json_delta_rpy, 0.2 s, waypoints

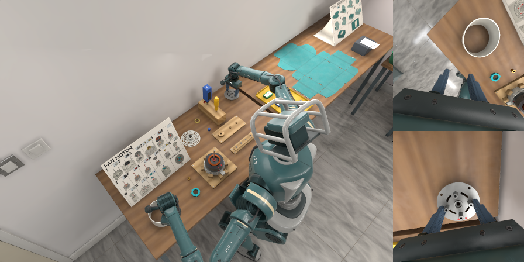R 538 -517 820, 0 -1 -100, 98 -20 0, 65. L 320 414 961, 0 0 -100, 39 -92 0, 43. Base. Camera -11 625 2147, 35 -46 -82, -83 -56 -4

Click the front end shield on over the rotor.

{"right": {"position": {"x": -0.5, "y": 0.8, "z": 11.0}, "grip": 0.51}, "base": {"forward": -0.1, "left": -0.1, "turn_left": 0.0}}
